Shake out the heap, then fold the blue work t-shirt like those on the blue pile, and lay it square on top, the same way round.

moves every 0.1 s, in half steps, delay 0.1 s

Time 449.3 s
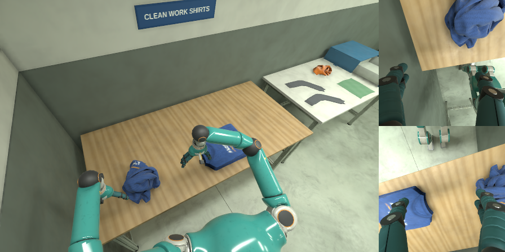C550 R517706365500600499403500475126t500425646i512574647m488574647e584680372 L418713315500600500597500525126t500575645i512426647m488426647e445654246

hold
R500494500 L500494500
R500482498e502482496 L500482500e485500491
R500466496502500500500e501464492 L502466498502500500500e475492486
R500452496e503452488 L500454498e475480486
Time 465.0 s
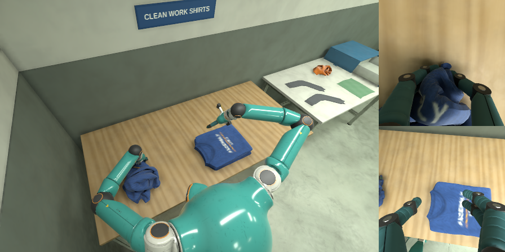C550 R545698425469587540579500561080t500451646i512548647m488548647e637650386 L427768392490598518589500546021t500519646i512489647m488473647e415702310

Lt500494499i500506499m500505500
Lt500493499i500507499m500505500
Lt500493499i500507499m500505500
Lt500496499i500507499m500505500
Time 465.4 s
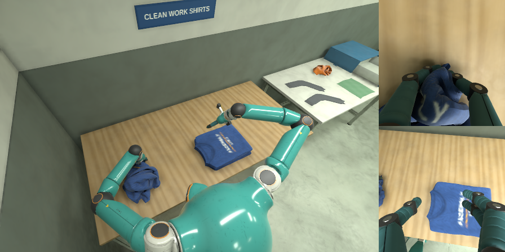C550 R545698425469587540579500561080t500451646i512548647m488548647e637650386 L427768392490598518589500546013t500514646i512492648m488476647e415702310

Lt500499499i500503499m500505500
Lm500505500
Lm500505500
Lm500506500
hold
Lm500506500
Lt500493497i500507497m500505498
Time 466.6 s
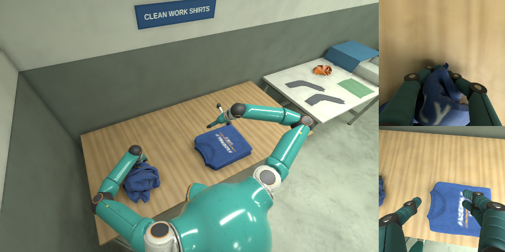C550 R545698425469587540579500561080t500451646i512548647m488548647e637650386 L427768392490598519589500546004t500512645i512495647m488488644e415702310

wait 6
Re500514506 Le500500500
Re501524508
Re499526510
Re499526510
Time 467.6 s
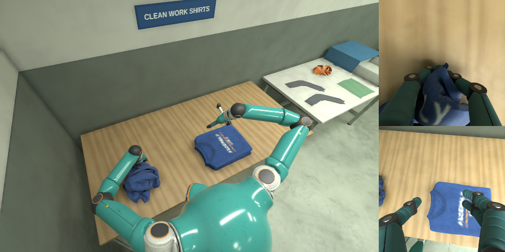C550 R546698425469587540579500561080t500451646i512548647m488548647e637654388 L427768392490598519589500546004t500512645i512495647m488488644e415702310

Re497530512
Re497532512
Re495532512
Re495534512
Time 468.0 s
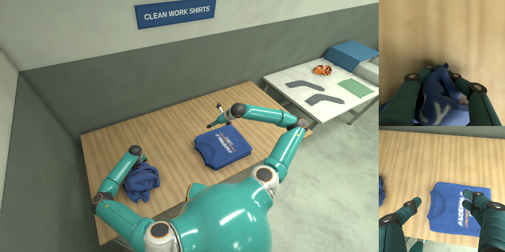C550 R546698425469587539579500561080t500451646i512548647m488548647e636661390 L427768392490598519589500546004t500512645i512495647m488488644e415702310

Re491540515
R498500500e487542517
Re485544517
R500500500502500498500e483548517
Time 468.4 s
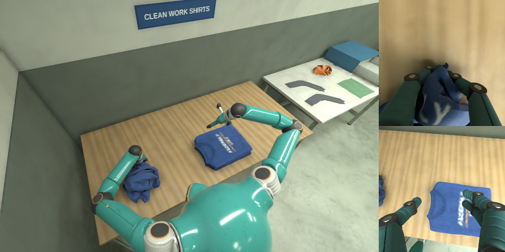C550 R545698425469587539579501561080t500451646i512548647m488548647e634670393 L427768392490598519589500546004t500512645i512495647m488488644e415702310

Re483548515 L500498500
R500498500502498502500 L502488498
R500496500502496502500 L502474496
R500494498504494504500 L504454494502500502500
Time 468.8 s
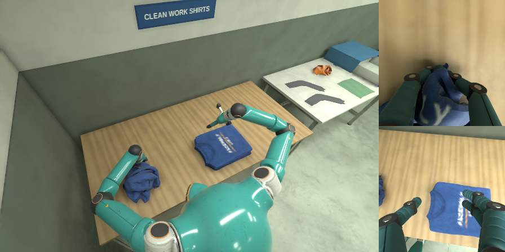C550 R545697425468586540578500562080t500451646i512548647m488548647e633676395 L427767392490598519589500546004t500512645i512495647m488489644e414701310

R500490496506492506500 L505438492504500502500
R502488494506490508500 L507426490504500502500
R502486494508490507500 L507418488504500502500
R502484496508490507500 L509416489504500504500
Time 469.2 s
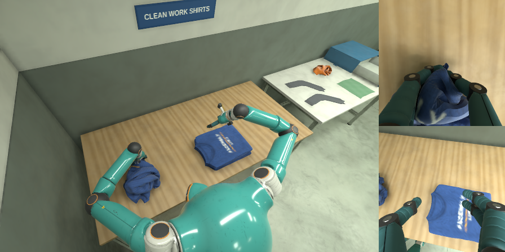C550 R546695424462583542574500567080t500451646i512548647m488548647e637675392 L429752390489597522589500546004t500512645i512495647m488489644e411694307

R502484496506488508500 L509416489504500504500
R502482494506488508500 L511414489504500502500
R502480494508490507500 L511414489504500502500
R502478494509490509500 L511416489504500504500
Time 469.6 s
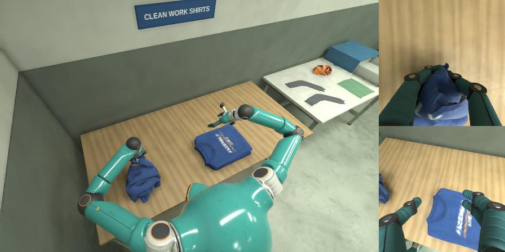C550 R546691423454578543569500573080t500451646i512548647m488548647e642673388 L431734388487596526589500546004t500512645i512495647m488489644e409685305

R504478494507488510500 L511416491508502503500
R504476494509488511500e527502476 L513416491512504505500
R504474494509488513500 L515416491516506507500
R504472494507488516500 L515418491518506507500
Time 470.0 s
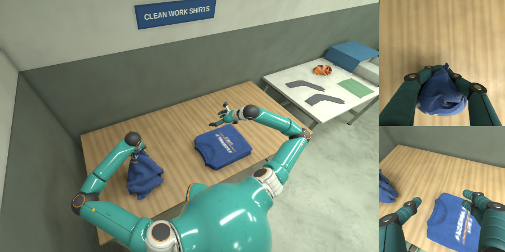C550 R546685422444570544562500578080t500451646i512548647m488548647e647673383 L434715386484593534590500544003t500512645i512495647m488489644e407677303

R504470494507490516500 L515416491518506507500
R504468494509490515500 L517416491518506507500
R503466492509488513500e504546500 L519418491518508507500
R505464492509488513500e496550504 L519418491518508507500
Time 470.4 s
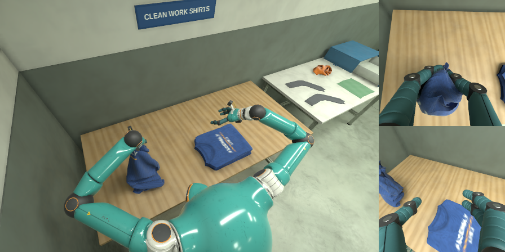C550 R547678421433561543555502583080t500451646i512548647m488548647e650680380 L437697384481586548592498540003t500512645i512495647m488489644e406670300

R506464494509490515500 L520418493519506509500
R508462494507490516500 L522416495519506509500
R508464494507488514500 L522420493518506507500
R506462494509488513500 L522418493518506507500
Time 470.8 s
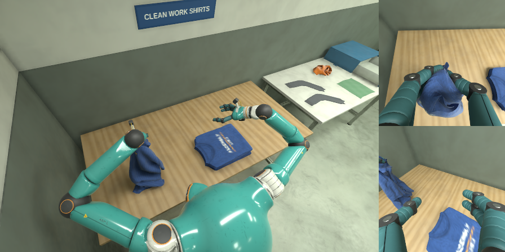C550 R548670419424550541548502588080t500451646i512548647m488548647e649688380 L442679383479577561594499535003t500512645i512495647m488489644e407663298

R503462492509490515500 L520418493519506509500
R503462492509490515500 L522416495519508509500
R505462492507488514500 L522416495518508507500
R503464492507488514500 L522418495520506507500
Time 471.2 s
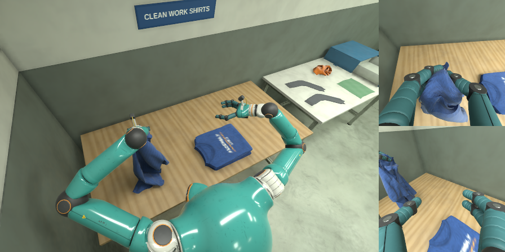C550 R549661417416539537540501591080t500451646i512548647m488548647e647693381 L446660381478566572596499530003t500512645i512495647m488489644e408656299

R503464492507488516500 L520418495520506507500
R503464492507488516500 L520418495520508507500
R504464494505490516500 L520418497520508505500
R502466494503490516500 L520418497520506503500
